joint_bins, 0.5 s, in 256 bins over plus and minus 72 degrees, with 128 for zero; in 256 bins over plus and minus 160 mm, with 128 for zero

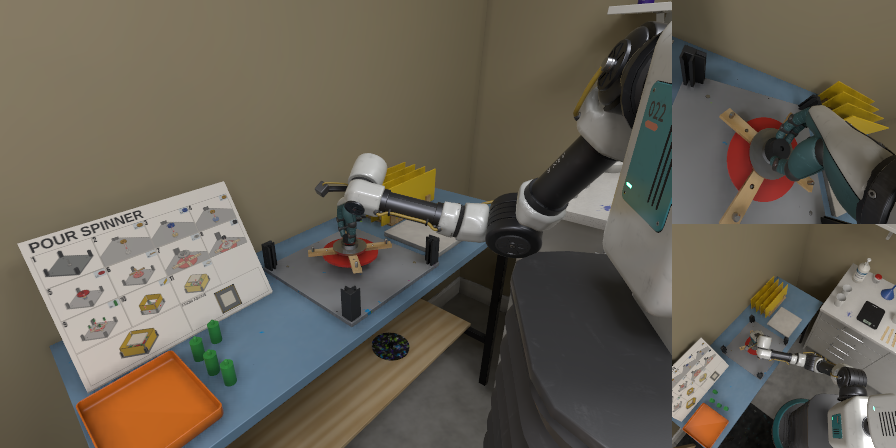R joints 14 29 87 -2 -79 55, 468 -510 104, 1 1 -100, 54 -84 -1, 28, tips 17 26 125, 25 68 125, 6 70 124, -10 43 56, -22 41 51. Torso joints 442. Base. Camera 229 357 573, 27 -86 -44, -96 -28 -5

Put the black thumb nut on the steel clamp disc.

165 112 75 99 91 205 34 127 128 128 128 128 128 128 128 128 128 128 128 128 128 128 128 128 128 128
